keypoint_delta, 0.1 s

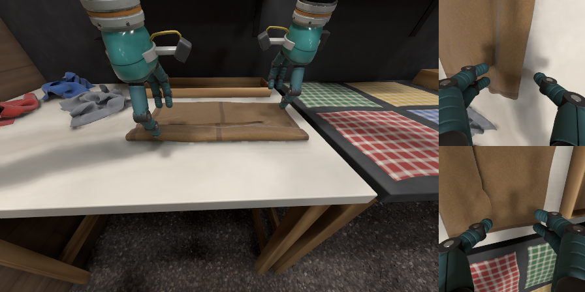R 157 139 379, -1 96 27, -3 -27 96, 62, tips 0 -39 145, 12 41 147, -12 41 147. L -124 144 273, -1 97 23, 5 23 -97, 68, tips 0 43 146, 12 -42 147, -12 -42 147. Base. Head -3 40. Camera 212, 0 64 77, 100 0 0

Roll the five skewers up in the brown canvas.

R489500480501499472500508492t500494500i500503500m500503500 L501503515500498475499506496t500505500i500496500m500495500 B500500500 E501499
